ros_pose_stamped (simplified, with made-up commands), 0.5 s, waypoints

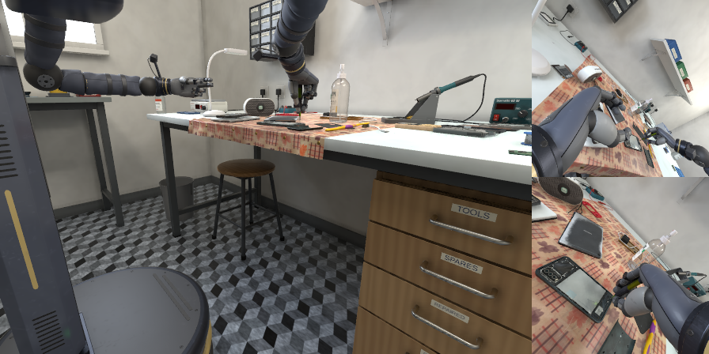R 597 -134 816, 17 7 -98, 94 29 18, 2, tips 16 39 123, 23 59 125, 6 53 124, -10 43 56, -22 42 51. L 470 230 905, 29 -96 0, -96 -29 0, 35, tips 15 -22 124, 24 -72 125, 6 -72 125, -10 -40 66, -22 -39 59. Base. Camera -69 -724 856, 63 72 -29, 75 -66 0
right_pose: {position: {x: 0.5972, y: -0.1344, z: 0.8161}, orientation: {x: 0.589, y: 0.803, z: 0.076, w: 0.048}}
right_gripper: {position: 0.0019}
right_thumb: {thumb_x: 0.0160, thumb_y: 0.0392, thumb_z: 0.1232}
right_index: {index_x: 0.0234, index_y: 0.0589, index_z: 0.1250}
right_middle: {middle_x: 0.0061, middle_y: 0.0534, middle_z: 0.1236}
right_ring: {ring_x: -0.0101, ring_y: 0.0433, ring_z: 0.0557}
right_little: {little_x: -0.0222, little_y: 0.0418, little_z: 0.0511}
left_pose: {position: {x: 0.4698, y: 0.2300, z: 0.9051}, orientation: {x: 0.567, y: -0.423, z: 0.569, w: 0.421}}
left_gripper: {position: 0.0349}
left_thumb: {thumb_x: 0.0154, thumb_y: -0.0221, thumb_z: 0.1241}
left_index: {index_x: 0.0236, index_y: -0.0720, index_z: 0.1252}
left_middle: {middle_x: 0.0060, middle_y: -0.0719, middle_z: 0.1253}
left_ring: {ring_x: -0.0097, ring_y: -0.0399, ring_z: 0.0657}
left_little: {little_x: -0.0216, little_y: -0.0385, little_z: 0.0593}
base: {forward: 0.0000, left: 0.0000, turn_left: 0.000}

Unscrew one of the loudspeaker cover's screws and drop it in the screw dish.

right_pose: {position: {x: 0.5965, y: -0.1352, z: 0.8080}, orientation: {x: 0.406, y: 0.910, z: 0.079, w: 0.022}}
right_gripper: {position: 0.0000}
right_thumb: {thumb_x: 0.0151, thumb_y: 0.0553, thumb_z: 0.1171}
right_index: {index_x: 0.0213, index_y: 0.0470, index_z: 0.1210}
right_middle: {middle_x: 0.0060, middle_y: 0.0511, middle_z: 0.1225}
right_ring: {ring_x: -0.0102, ring_y: 0.0435, ring_z: 0.0555}
right_little: {little_x: -0.0210, little_y: 0.0401, little_z: 0.0514}
left_pose: {position: {x: 0.4712, y: 0.2298, z: 0.9044}, orientation: {x: 0.567, y: -0.422, z: 0.568, w: 0.421}}
left_gripper: {position: 0.0346}
left_thumb: {thumb_x: 0.0156, thumb_y: -0.0230, thumb_z: 0.1244}
left_index: {index_x: 0.0236, index_y: -0.0715, index_z: 0.1252}
left_middle: {middle_x: 0.0060, middle_y: -0.0720, middle_z: 0.1253}
left_ring: {ring_x: -0.0098, ring_y: -0.0399, ring_z: 0.0657}
left_little: {little_x: -0.0214, little_y: -0.0390, little_z: 0.0587}
base: {forward: -0.0003, left: 0.0000, turn_left: 0.000}
